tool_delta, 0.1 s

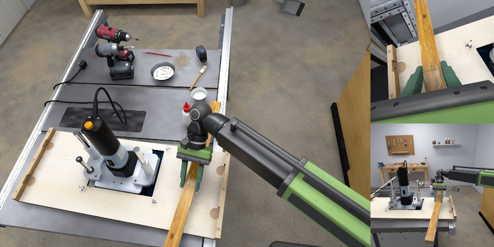R -76 870 318, -21 73 -66, -95 0 30, 41. Camera 955, -9 83 55, 99 11 0

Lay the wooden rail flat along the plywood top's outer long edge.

R519524517486500515460
